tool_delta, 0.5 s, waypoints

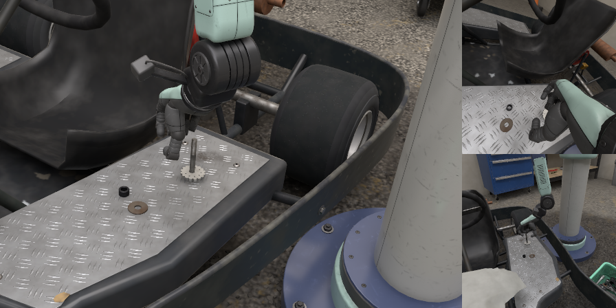R -92 591 747, -26 95 -16, -27 9 96, 27, tips 15 18 108, 16 76 108, 6 44 74, -10 40 66, -22 39 60. Camera 926, 2 63 78, 100 -3 0

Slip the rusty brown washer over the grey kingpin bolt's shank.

R532452577497500514501t500500499i500500500m500500500r500500500l500500500
